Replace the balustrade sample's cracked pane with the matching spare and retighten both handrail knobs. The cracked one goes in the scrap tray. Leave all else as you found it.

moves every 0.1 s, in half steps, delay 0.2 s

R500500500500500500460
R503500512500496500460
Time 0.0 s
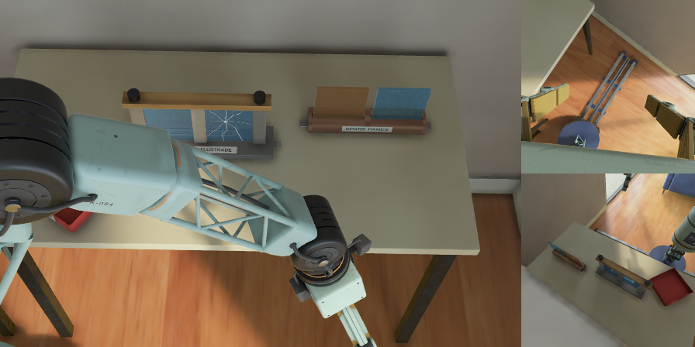C559 R540821371524597499541489409176e435658354

R507502534499488502460
R513504562497484503460
R518506586498486504460
R518506601500488504460
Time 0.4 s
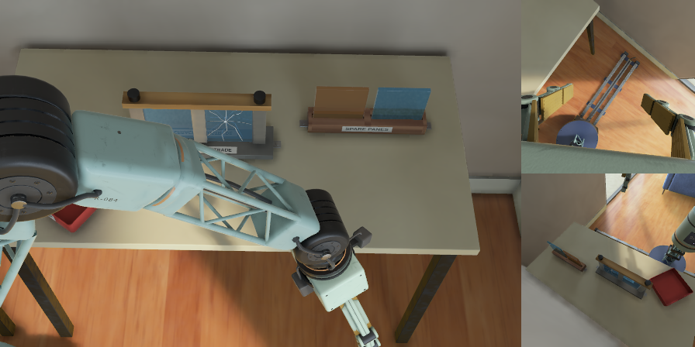C559 R541821375523597500546489412155e436659355

R514506604500488504460
R509506606500486504460
R506508607503486503460
R502508607503486503466
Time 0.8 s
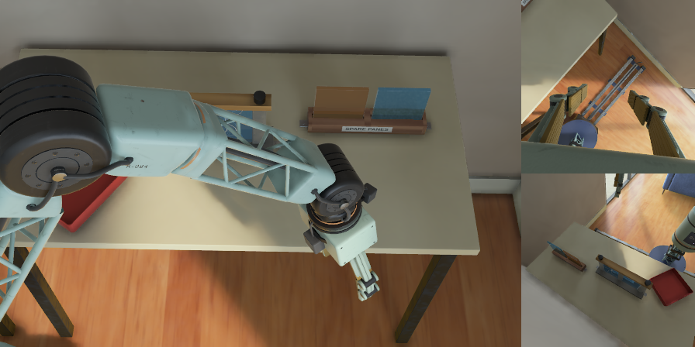C559 R544823397519598500555489417097e442663365

R498508608503486503500
R492508610503486503500
R490508609502486505500
R485508611502486505500
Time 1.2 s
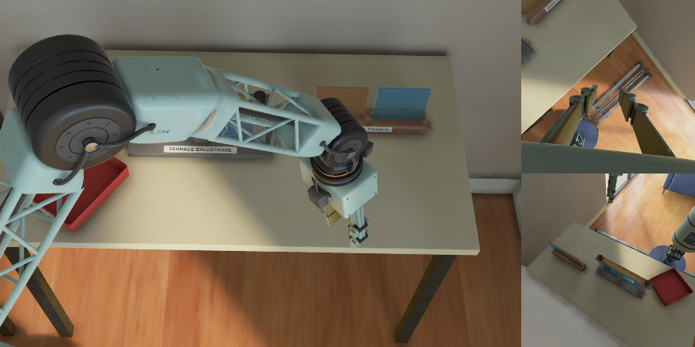C559 R544824421516599501563490423056e446668377

R481510611503486503500
R476510612503486503500
R473510610502486505500
R468510610502486505500
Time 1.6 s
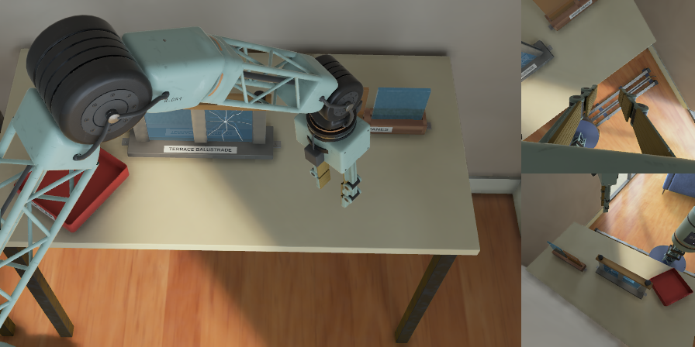C559 R540826445512599501571492430056e448674390

R463510608502486505500
R458508608502486505500
R456512609502486505500
R449510609502486505500
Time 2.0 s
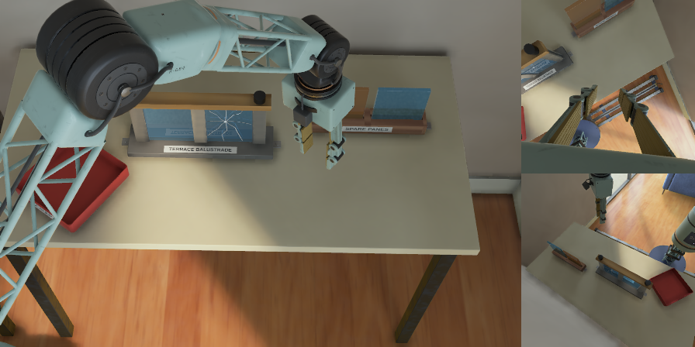C559 R533828469508600501578494438056e448680403

R446512605502486505500
R443512604502486505500
R439512602502486505500
R435510603500486504500
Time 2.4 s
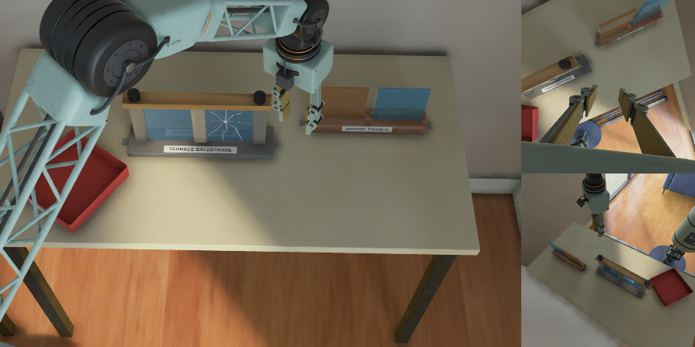C559 R521830492505600500584496447056e446686417

R429512600500488504500
R435512585502488505500
R449508563503490503500
R470504535503494503500
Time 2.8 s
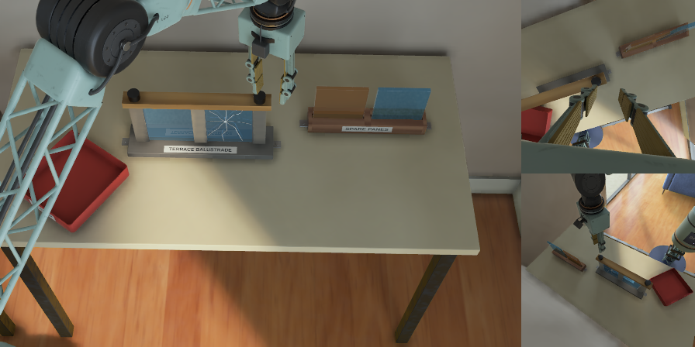C559 R506833514502600499589498455056e441693431

R487502514
hold
hold
R503502499
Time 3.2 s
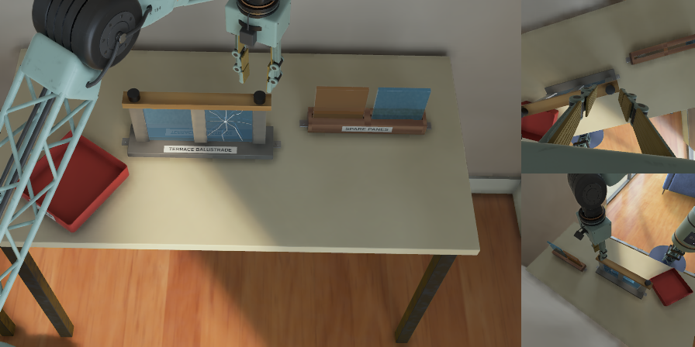C559 R501834521500600499591499459056e438696437

R505514493
R507528488500502500500
R506540492
R503546497
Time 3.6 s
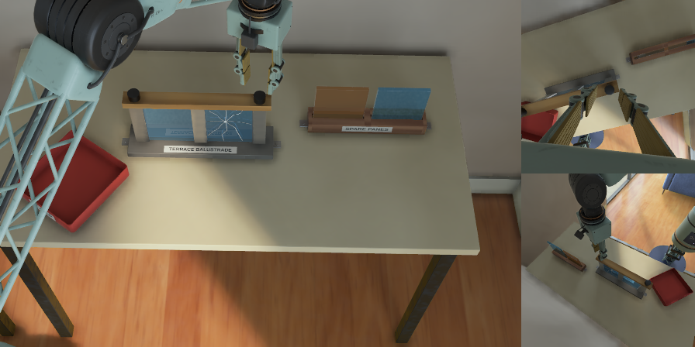C559 R501836520500600500591500459056e439696436

R500546500
R500538500
R500522500
hold
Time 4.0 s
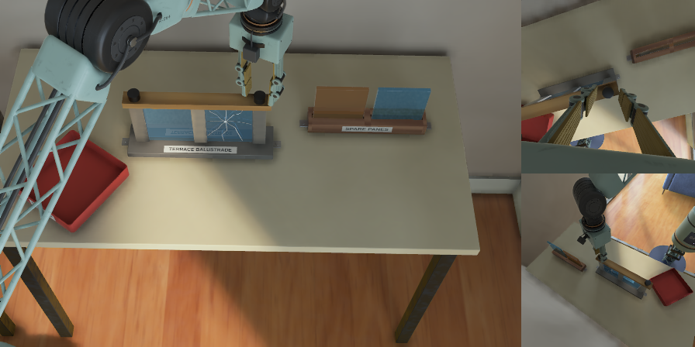C559 R502845519500600500591500458056e441700438

hold
R500498500500500500464
hold
hold
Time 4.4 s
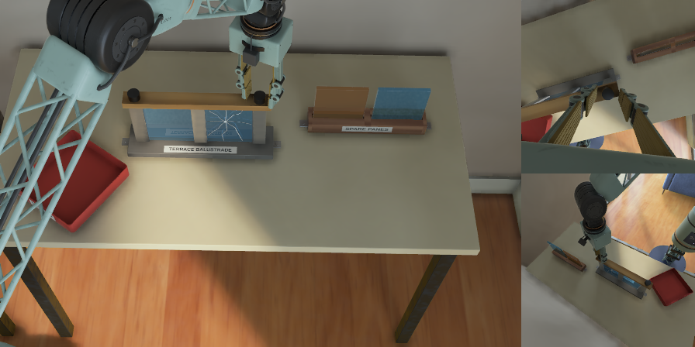C559 R502847519500600500591500458056e442701439

hold
hold
hold
hold
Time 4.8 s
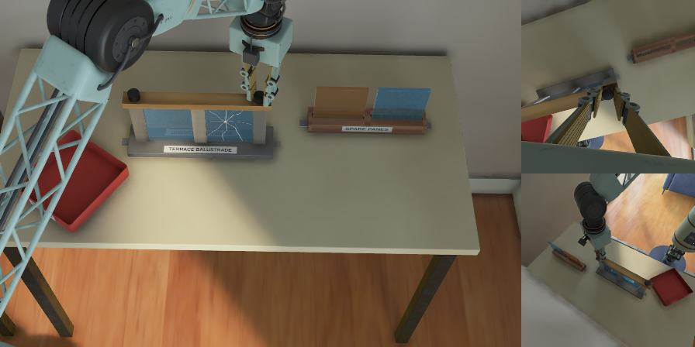C559 R502847519500600500591500458029e442701439

hold
hold
hold
hold
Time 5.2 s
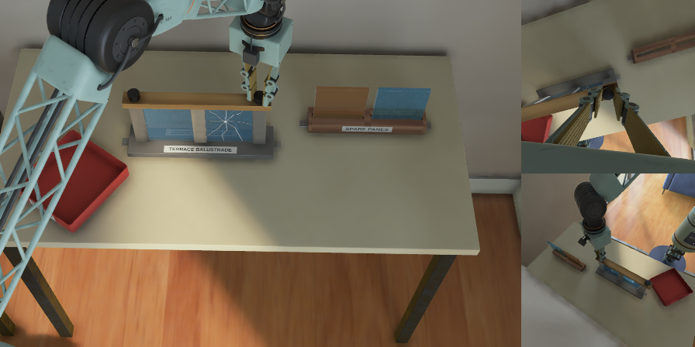C559 R502847519500600500591500458028e442701439

hold
R500500500500466500500
R500500500500432500500
R500500500500420500500
R500500500500420500500
R500500500500418500500
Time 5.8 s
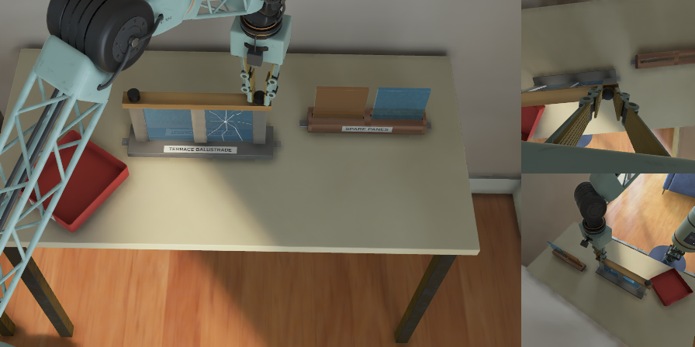C559 R502847519500600500598500482028e442701439

R500500500500418500500
R500500500500420500500
R500500500500420500500
R500500500500420500500
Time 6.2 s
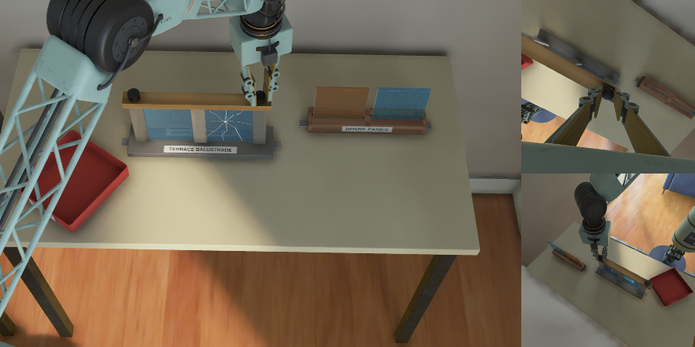C559 R502847519500600500590500543028e442701439

R500500500500418500500
R500500500500418500500
R500500500500420500500
R500500500500420500500
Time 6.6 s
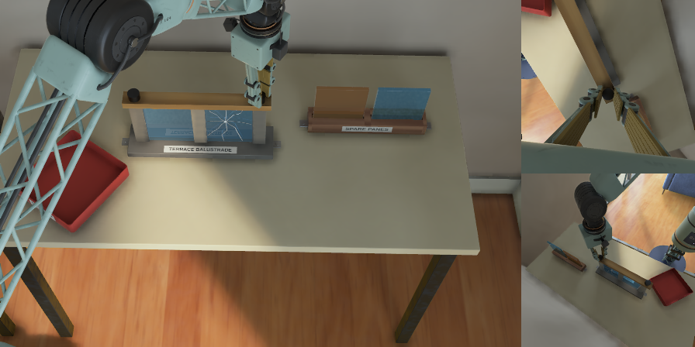C559 R502847519500600500548500587028e441701439

R500500500500420500500
R500500500500420500500
R500500500500418500500
R500500500500418500500
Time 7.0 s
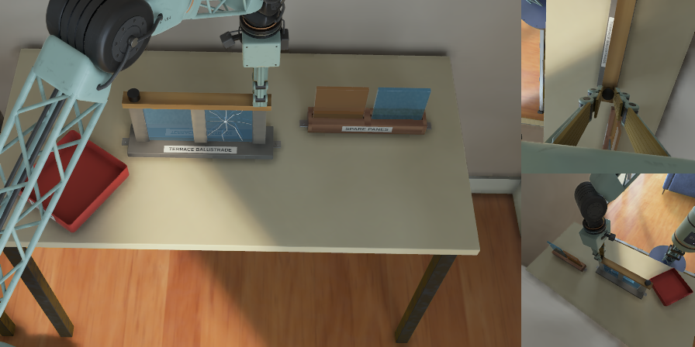C559 R502847519500600500489500599028e441701439

R500500500500420500500
R500500500500420500500
R500500500500418500500
R500500500500420500500
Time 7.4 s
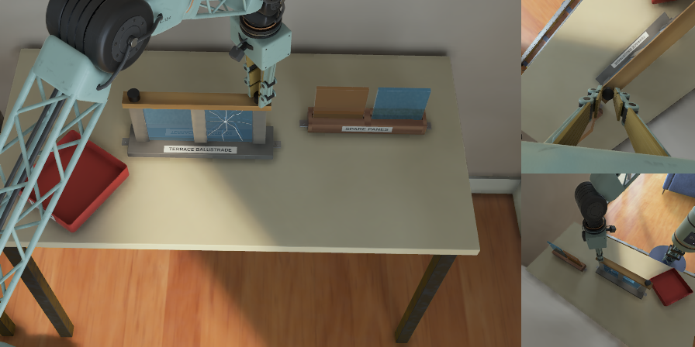C559 R502847519500600500433500574028e441700439

R500500500500420500500
R500500500500420500500
R500500500500418500500
R500500500500418500500
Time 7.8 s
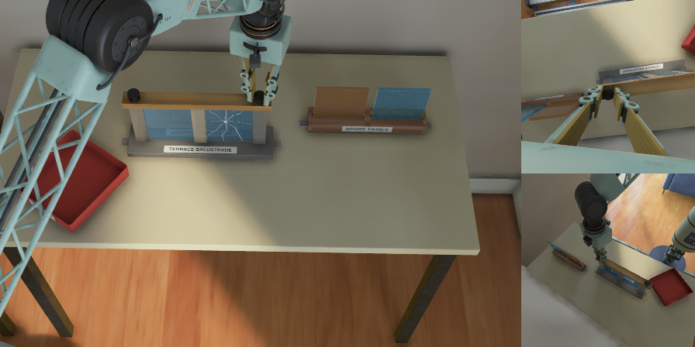C559 R502847519500600500402500522028e441700439

R500500500500420500500
R500500500500420500500
R500500500500420500500
R500500500500420500500
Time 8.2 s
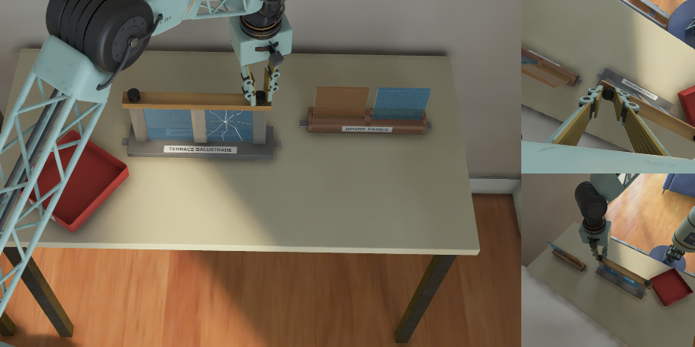C559 R502847519500600500408500461028e441700439

R500500500500420500500
R500500500500418500500
R500500500500418500500
R500500500500420500500
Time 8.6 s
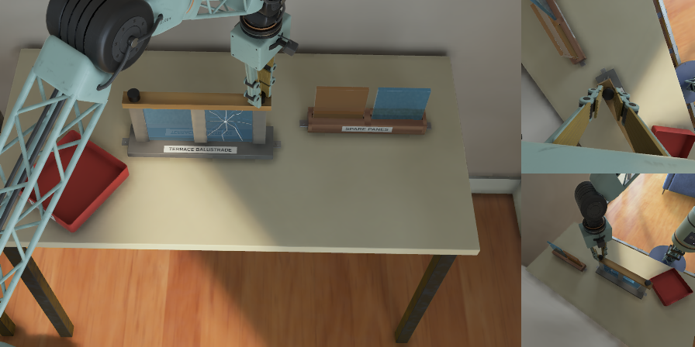C559 R502847519500600500448500415028e442700439

R500500500500420500500
R500500500500418500500
R500500500500418500500
R500500500500420500500
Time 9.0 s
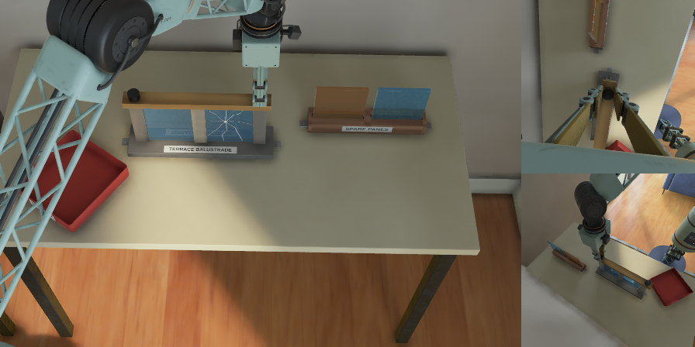C559 R502847519500600500507500400028e442701439

R500500500500430500500
R500500500500460500500
hold
hold
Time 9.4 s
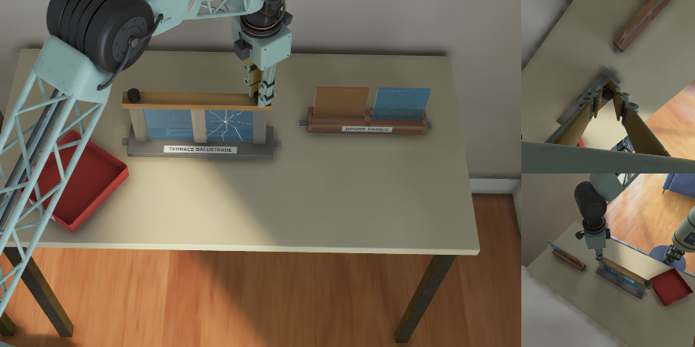C559 R502847519500600500562500421028e442701439

R500500500500500500510
hold
hold
hold
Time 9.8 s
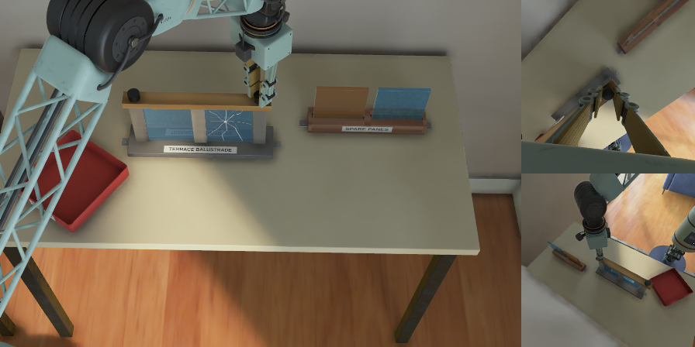C559 R502847519500600500566500425028e442701439

R500500500500502500500
R500500500500526500500
R500500500500558500500
R500500500500576500500
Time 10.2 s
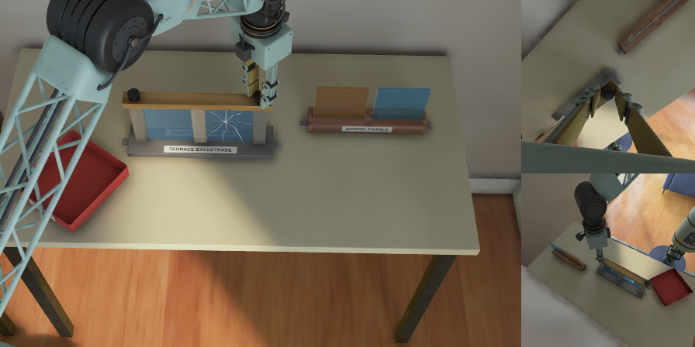C559 R502847519500600500566500425038e442701439

R500500500500582500500
R500500500500582500500
R500500500500580500500
R500500500500580500500
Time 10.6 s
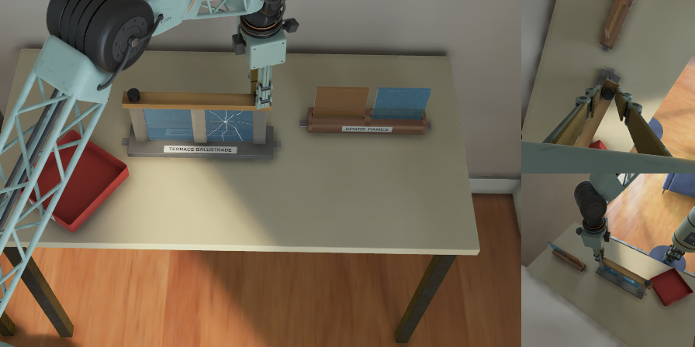C559 R502847519500600500519500402038e442701439

R500500500500580500500
R500500500500582500500
R500500500500582500500
R500500500500580500500
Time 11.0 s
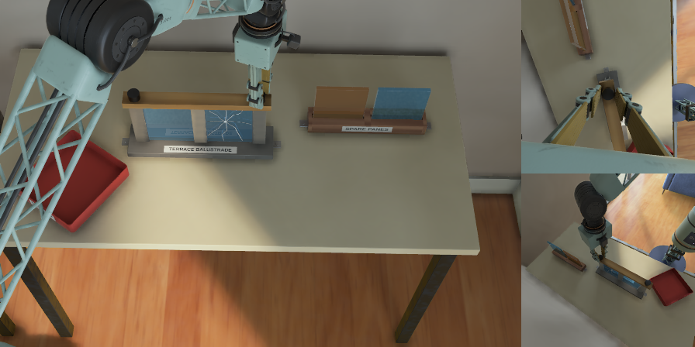C559 R502847519500600500459500409038e442700439

R500500500500580500500
R500500500500580500500
R500500500500580500500
R500500500500580500500
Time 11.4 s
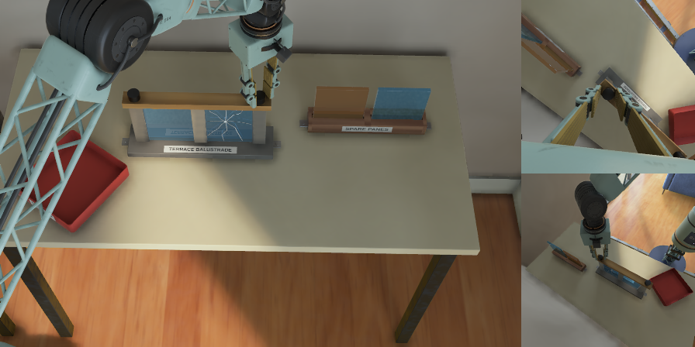C559 R502847519500600500413500450038e441700439

R500500500500582500500
R500500500500582500500
R500500500500580500500
R500500500500580500500
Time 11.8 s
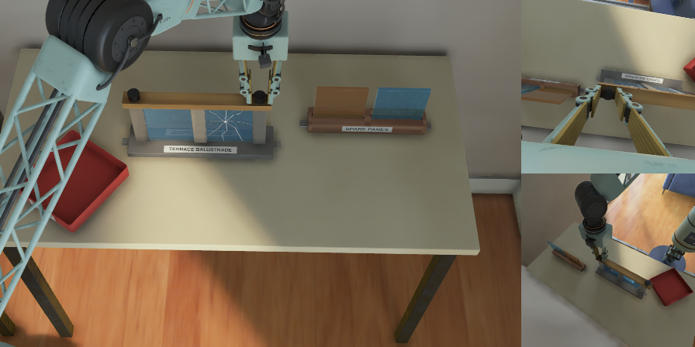C559 R502847519500600500400500510038e441700439

R500500500500580500500
R500500500500580500500
R500500500500580500500
R500500500502580501500
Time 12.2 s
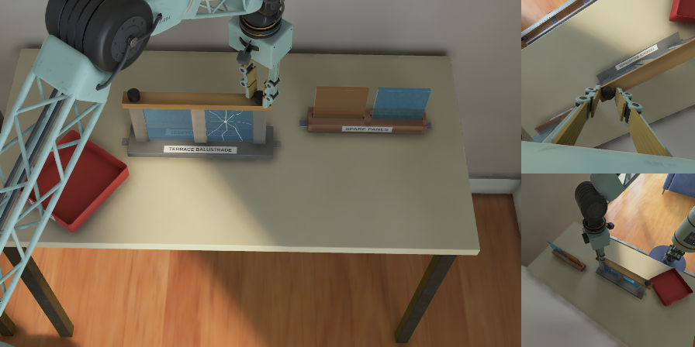C559 R502847519501600500425500566038e441700439

R500500500502582501500
R501500498499582502500
R500500500499580502500
R500502500500580500500
